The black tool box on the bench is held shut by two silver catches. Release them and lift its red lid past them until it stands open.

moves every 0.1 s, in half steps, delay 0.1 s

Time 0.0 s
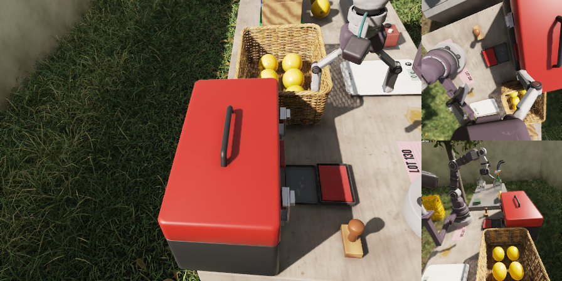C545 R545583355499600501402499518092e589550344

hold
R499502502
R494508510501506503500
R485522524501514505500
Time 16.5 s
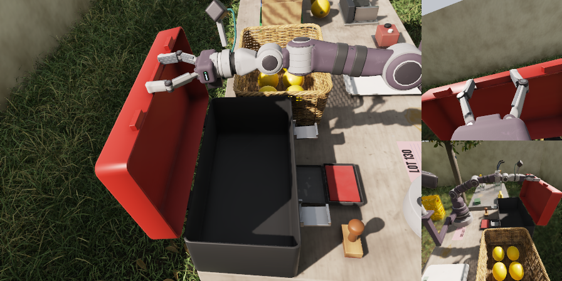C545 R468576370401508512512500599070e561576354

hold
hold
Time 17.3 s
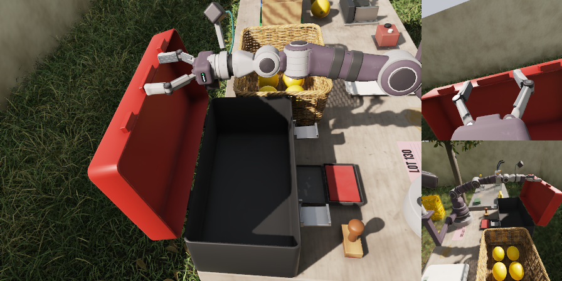C545 R467576370401507512512500599081e560577354

R535498496498500487500
R564494492497500475500
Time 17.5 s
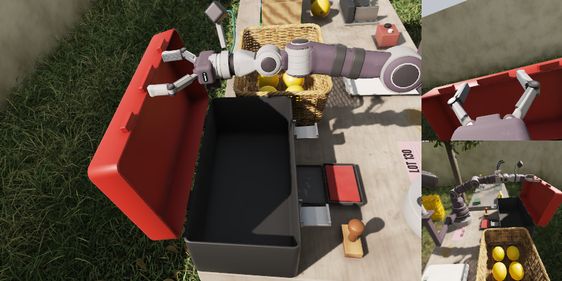C545 R468576370401509512512500599091e561576354

R586494489496500467500
R604494486496500460500
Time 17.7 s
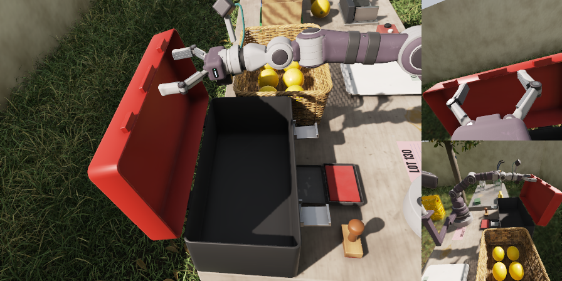C545 R474575369402516512512500599091e565569355

R609494487494500459500
R596494488495500462500
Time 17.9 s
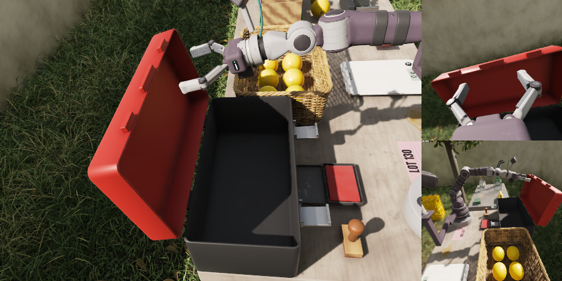C545 R483575368405527512512500599091e573560354

R576496490495500469500
R546498493498502480500
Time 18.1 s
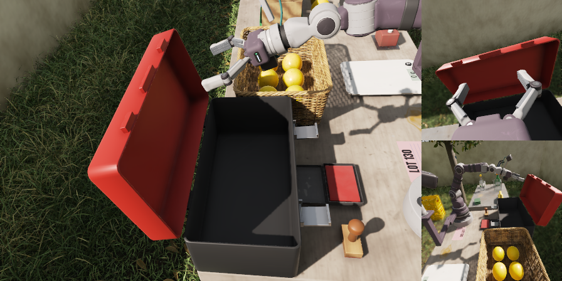C545 R491574367408538511512500599091e580555351

hold
hold
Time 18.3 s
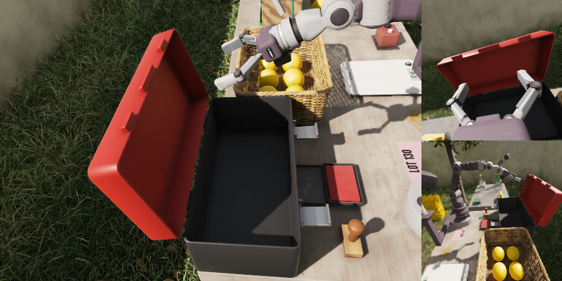C545 R495574366410542511512500599091e584553350

hold
hold
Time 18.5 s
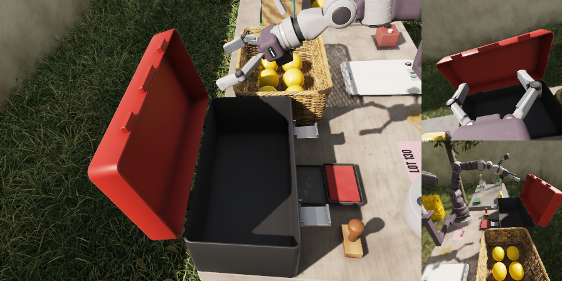C545 R496574366411544512513500599091e584553349

hold
hold
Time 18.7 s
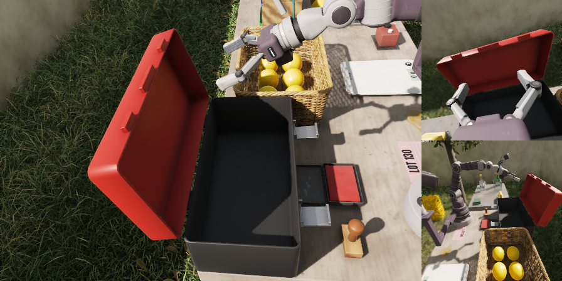C545 R496574366411544512513500599091e584553349

hold
hold
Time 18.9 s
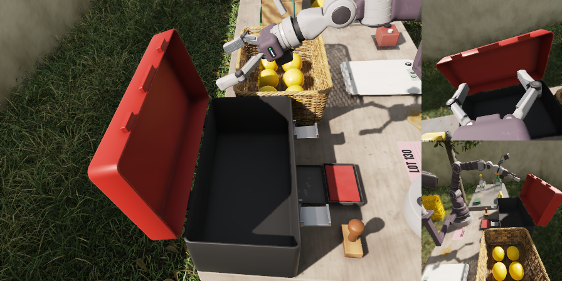C545 R496574366411544512513500599091e584553349

hold
hold
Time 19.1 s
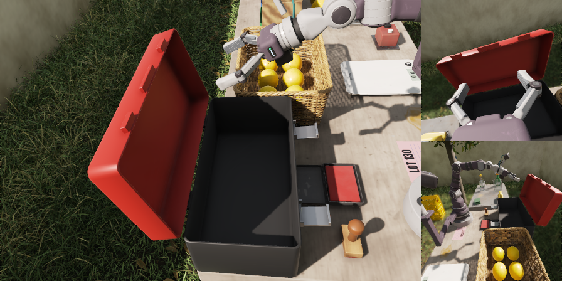C545 R496574366411544512513500599091e584553350

done
